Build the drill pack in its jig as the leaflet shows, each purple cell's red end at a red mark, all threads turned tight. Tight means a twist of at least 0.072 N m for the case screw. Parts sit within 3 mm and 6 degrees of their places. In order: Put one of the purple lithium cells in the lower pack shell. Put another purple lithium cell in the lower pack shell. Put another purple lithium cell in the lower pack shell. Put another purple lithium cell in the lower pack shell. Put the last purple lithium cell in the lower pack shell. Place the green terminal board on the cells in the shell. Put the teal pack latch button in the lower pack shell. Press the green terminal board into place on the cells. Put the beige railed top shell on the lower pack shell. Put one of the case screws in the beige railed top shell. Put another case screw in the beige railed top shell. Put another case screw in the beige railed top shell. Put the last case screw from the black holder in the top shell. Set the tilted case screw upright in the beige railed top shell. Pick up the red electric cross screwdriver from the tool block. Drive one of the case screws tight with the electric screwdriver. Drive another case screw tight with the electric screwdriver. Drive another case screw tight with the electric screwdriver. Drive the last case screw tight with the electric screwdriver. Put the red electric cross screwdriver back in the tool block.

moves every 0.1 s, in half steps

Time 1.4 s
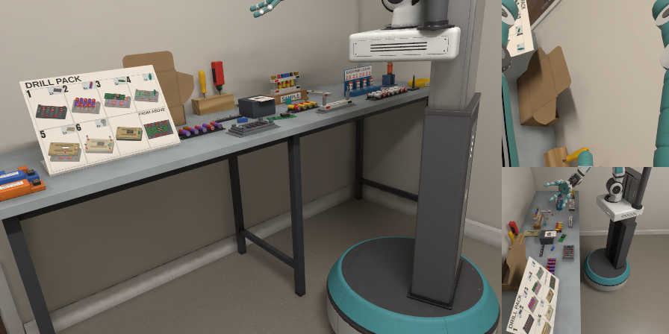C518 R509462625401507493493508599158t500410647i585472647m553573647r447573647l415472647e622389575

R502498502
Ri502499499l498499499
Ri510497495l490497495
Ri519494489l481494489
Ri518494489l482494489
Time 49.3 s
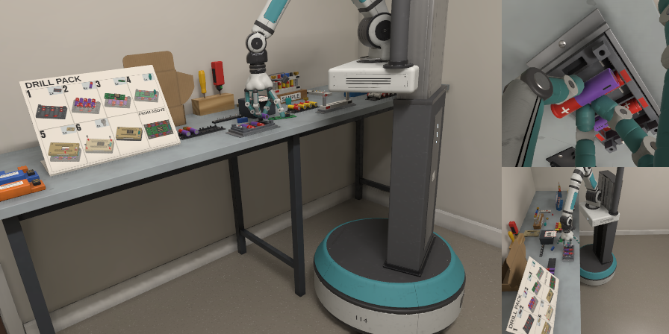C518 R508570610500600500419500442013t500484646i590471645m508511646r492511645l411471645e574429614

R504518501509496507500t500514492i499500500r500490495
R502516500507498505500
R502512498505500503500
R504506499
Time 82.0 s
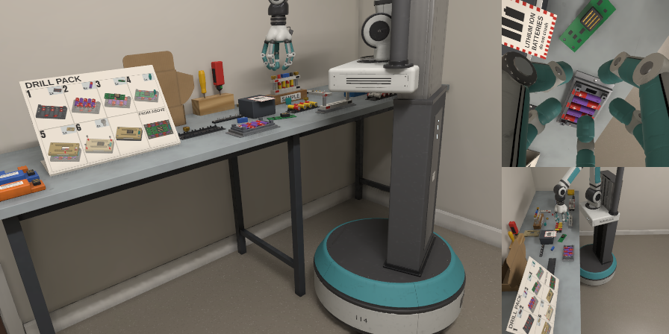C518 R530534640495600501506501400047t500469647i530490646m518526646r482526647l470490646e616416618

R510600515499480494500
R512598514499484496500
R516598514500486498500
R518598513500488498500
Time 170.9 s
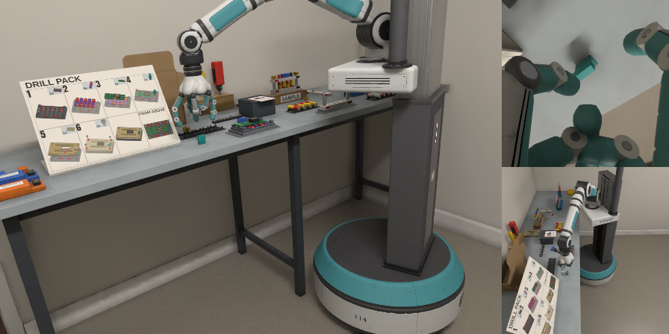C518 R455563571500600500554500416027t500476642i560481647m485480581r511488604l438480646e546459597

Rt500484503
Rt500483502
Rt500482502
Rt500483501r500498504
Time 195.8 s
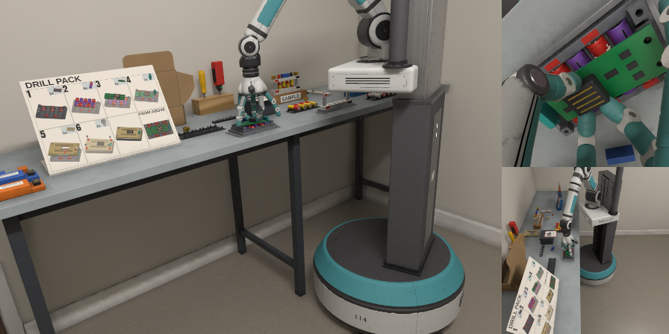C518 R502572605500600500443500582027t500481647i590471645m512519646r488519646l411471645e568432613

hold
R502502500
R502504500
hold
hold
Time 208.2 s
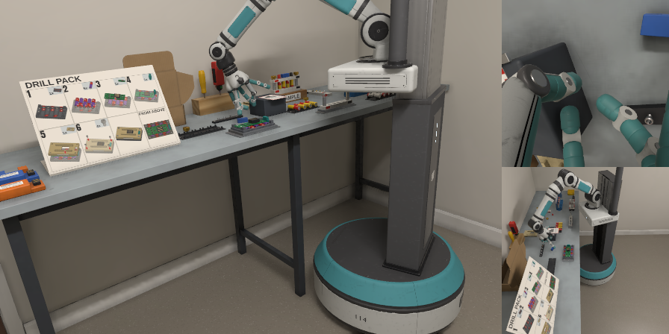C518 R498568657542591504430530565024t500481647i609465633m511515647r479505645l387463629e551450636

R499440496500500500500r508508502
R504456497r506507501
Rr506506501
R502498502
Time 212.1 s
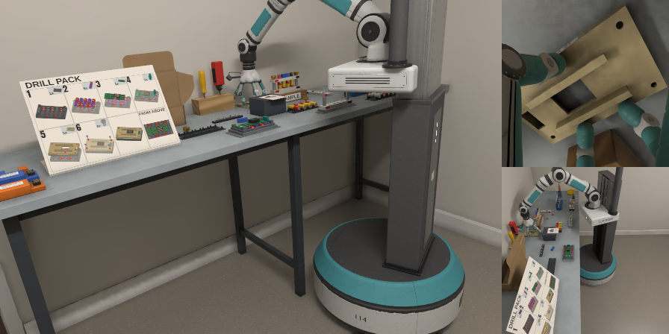C518 R500577717500600500581500558066t500459647i609465632m524533646r476533647l387463629e563453665

R502500498
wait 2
Rt500502500m499499500r500499500
Rt500505500m497496500r502496500
hold
Rt500505500m497496500r503496500
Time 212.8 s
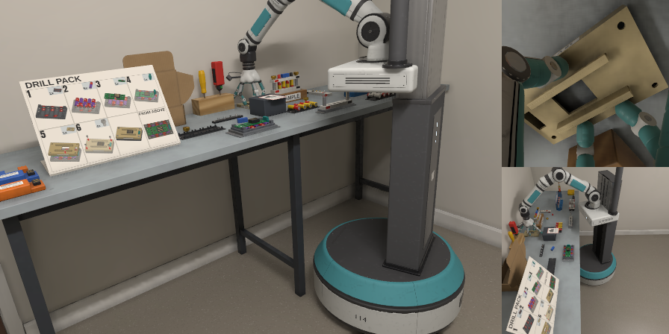C518 R500577717500600500581500558059t500463647i609465633m522530647r478531646l387463629e563453665

Rt500505500m497496500r503496500
Rt500505500m500499500r503496500
Rt500505500m500501500r503496500
Rt500503499i503499497m498497499r501498499
Rt500509496i501499499m494492497r504493497l504501504
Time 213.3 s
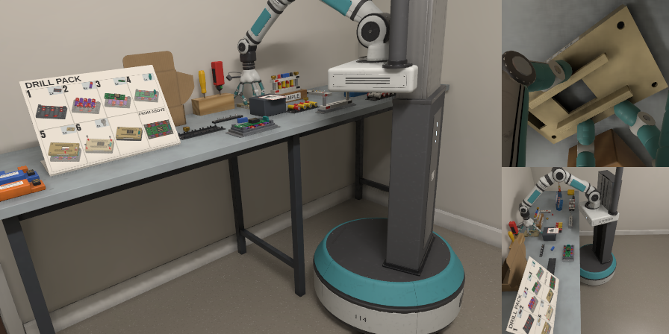C518 R500576717500600500581500558054t500467647i609465633m521530647r480529647l387463629e563453665

Rt500515493i498500502m491487495r507489495l506502505
Rt500516492i495501504m491487494r508487494
Rt500516493i494502505m492487495l506502505
Ri494502505m494487495l506502505
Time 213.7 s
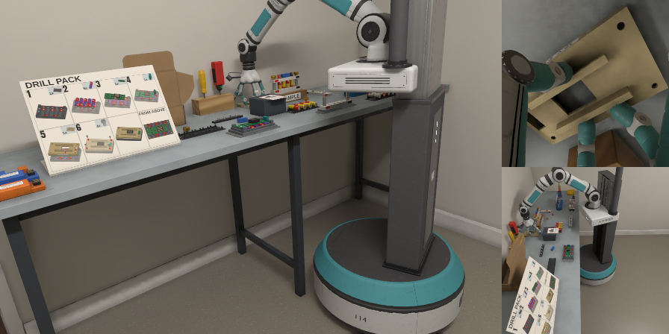C518 R500577717500600500581500558050t500468646i604466637m518528646r482528646l394465635e563453665

Ri495502504l506502505
Rr506487495l506502504
Rm495487495r505487495l506502504
R502484500m496486495l505502503
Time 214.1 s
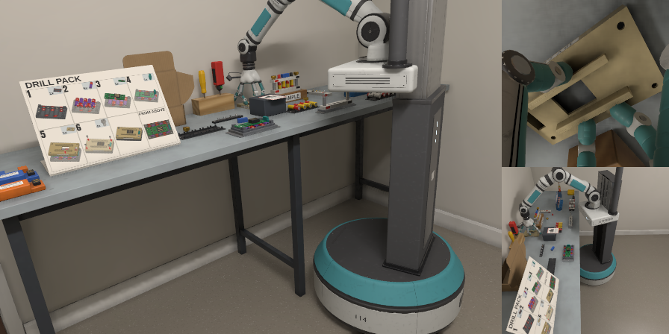C518 R500576717500600500581500558049t500468646i600467640m518528646r482528646l401468640e563453665

R502464500l506502504
R502434500503498504500
R504410499508494509500
R505398493515490516500i499500500r504487496
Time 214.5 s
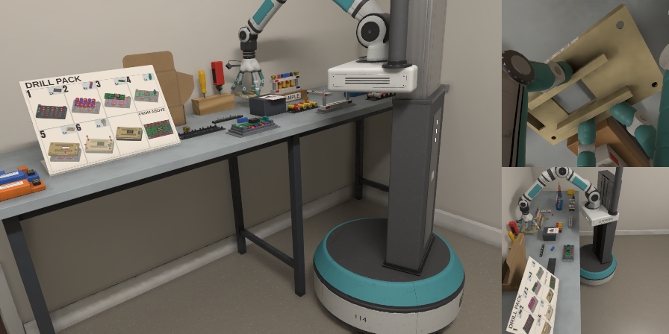C518 R500561717495600504580502561049t500468646i600468640m518528646r482528646l406470643e568445661

R505404481522486523500
R502426459526482526500
R502452435527478528500i496501502m496486495r503487495
R503478418527474530500i494502503r503486495
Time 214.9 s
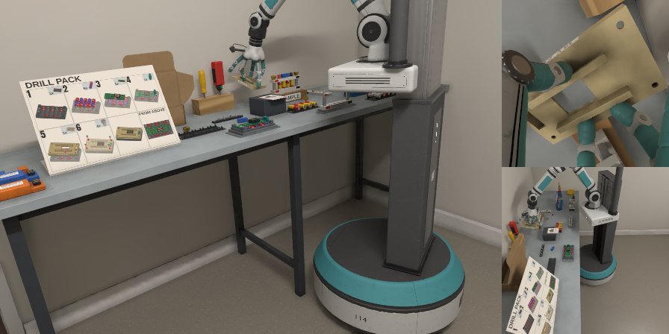C518 R500547707472594521569504573049t500468646i597468641m519527646r482527646l406470644e582429646

R503492408527472528500
R501498405524470521500i495502503m497486495l500500499
R499500403516466512500i495502502
R498500401510464500500
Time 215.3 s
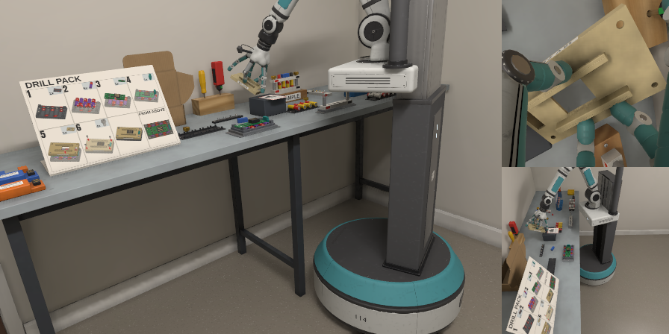C518 R500547685454585526548500588049t500468646i591471644m519527646r481527646l407470643e591422635

R498498401507464495500t500517493i497501501l503501501
R498498401507464493500
R498498401507464493500
R498498399507462495500
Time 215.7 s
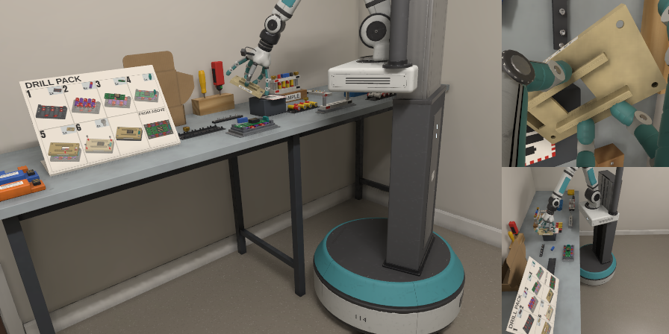C518 R499547663452586518522492597049t500467646i589471645m519527646r481527646l410471644e595420628

R498498399507462495500
R498500401507462495500
R496504401505460495500m498486495r502486495l501500501
R495510404503462483500
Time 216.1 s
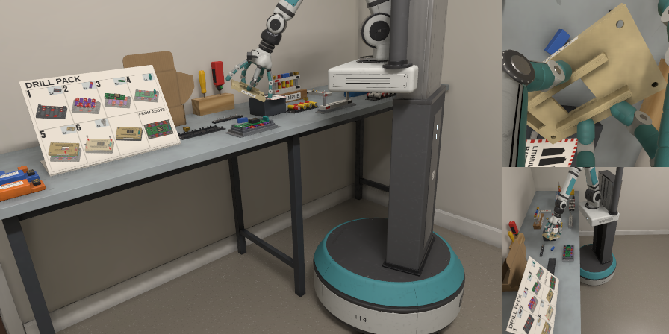C518 R499548641453588509492486599049t500467647i589471645m519527646r481527646l410471645e598419623

R496520410501464467500
R493530418498466460500
R493536422497468458500
R493540422499468458500
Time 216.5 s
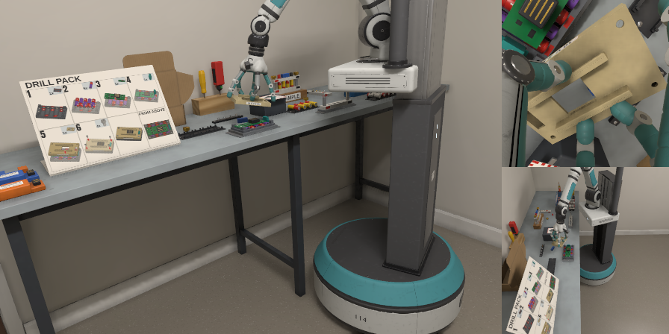C518 R499555622480598501463491593049t500467647i589471645m519527646r481526646l411471645e587422620

R495542418500468462500
R496544415499470472500
R499542419499472482500
R502526447498482490500t500518492m499486495
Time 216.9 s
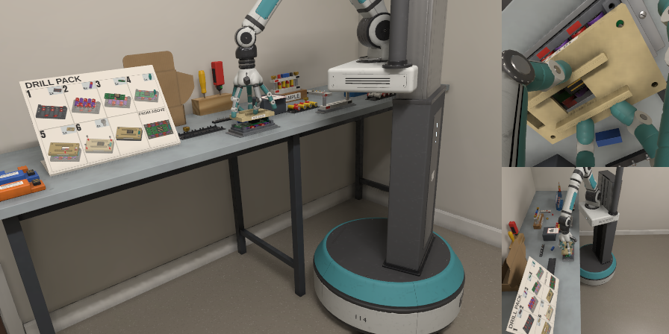C518 R498565604500600500443500582049t500467647i589471645m519526646r481526646l411471645e572430614

R501508482
hold
hold
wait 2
R502496502m499486496r501486496
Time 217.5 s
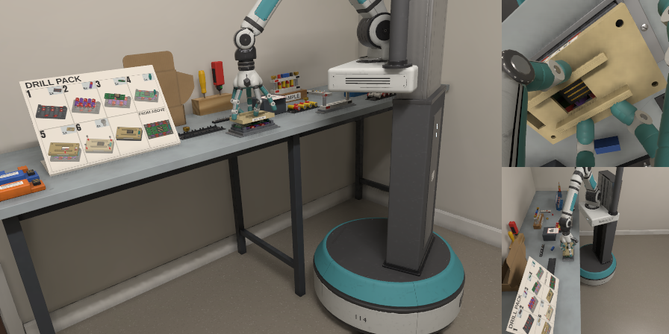C518 R498565603500600499442501582049t500467647i589471645m520526646r481526646l411471645e570431613

hold
R502496502
hold
hold
R502506502
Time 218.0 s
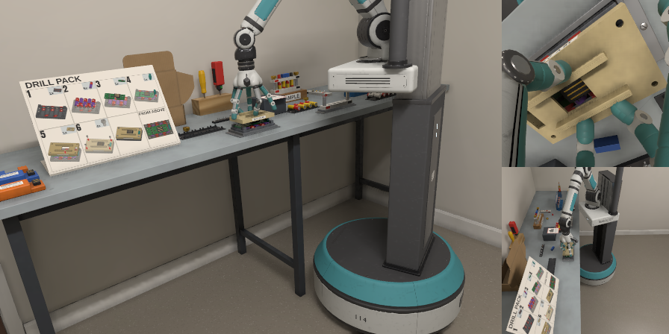C518 R498565603500600499442501582050t500467647i589471645m520526646r481526646l411471645e570431613

R503512504
R503512504502500498500
R502510502
R502508500500500500500
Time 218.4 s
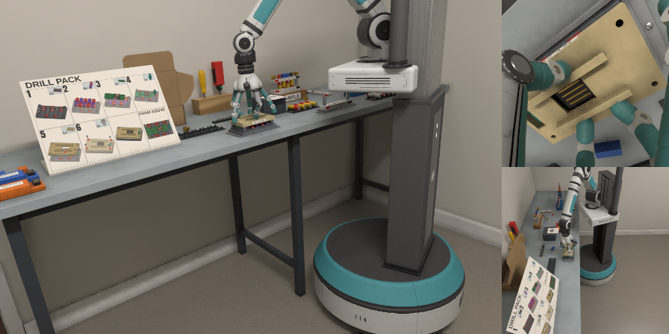C518 R498569604501600500442501582050t500467647i589471645m520526646r481526646l411471645e568432613

R502506500
R502506500
R502508500
R502508500
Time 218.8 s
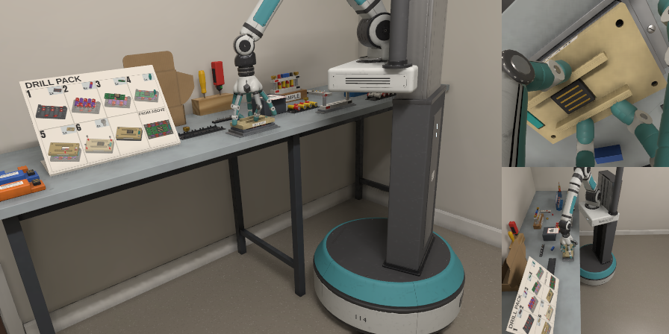C518 R498571604501600500442501582050t500467647i589471645m520526646r481526646l411471645e567433613

R504506501
R504502501
R502500500
hold
Rr500486495
Rt500514494m497491497r500489496
Rt500505498m500496499r500496499
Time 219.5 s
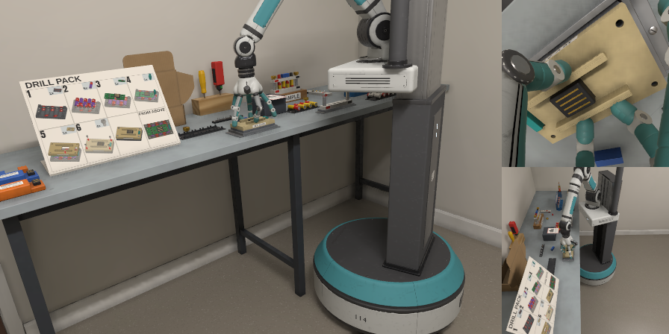C518 R498572604501600500442501582050t500466647i589471645m519526646r480526646l411471645e566434612

R502496502t500499500m501500500r500501500
Rm501500500
R504494501m501501500r499501500
R504492499t500500499m501501500r499501500
R502486500t500497500i502499499m503503500r497502500l498500499
